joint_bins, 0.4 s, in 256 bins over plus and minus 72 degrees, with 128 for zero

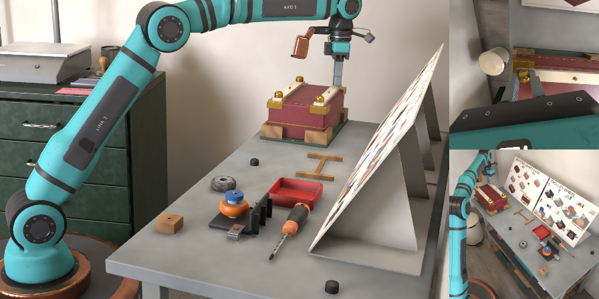R joints -69 32 58 0 89 -151, 380 847 933, 0 0 -100, 65 -76 0, 23. Camera 1404 -650 1329, -67 67 -33, 70 71 1

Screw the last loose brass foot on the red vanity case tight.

128 128 128 128 128 140 0
